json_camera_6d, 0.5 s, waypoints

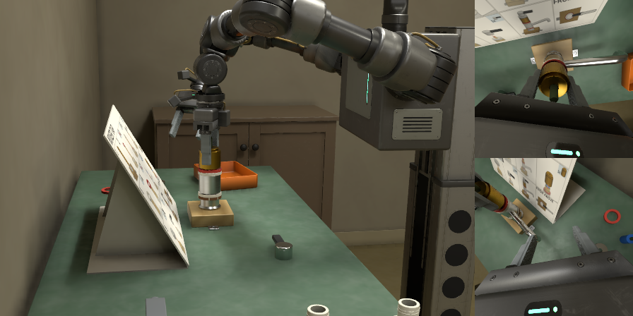R -136 -66 1578, -28 89 -37, -90 -11 42, 72. L -65 -2 1396, -1 98 22, 24 -21 95, 49. Base. Camera 1281, 1 -98 -22
{"right": {"position": [-0.136, -0.066, 1.578], "rotation": [-0.335, -0.452, -0.827, -0.900, -0.107, 0.423], "gripper": 0.072}, "left": {"position": [-0.065, -0.002, 1.396], "rotation": [-0.970, -0.062, 0.235, 0.243, -0.211, 0.947], "gripper": 0.049}, "base": [0.000, 0.000, 0.000]}

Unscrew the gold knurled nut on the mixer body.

{"right": {"position": [-0.136, -0.066, 1.578], "rotation": [-0.335, -0.450, -0.828, -0.900, -0.107, 0.423], "gripper": 0.072}, "left": {"position": [-0.065, -0.002, 1.397], "rotation": [-0.530, 0.176, -0.830, -0.848, -0.125, 0.515], "gripper": 0.038}, "base": [0.000, 0.000, 0.000]}
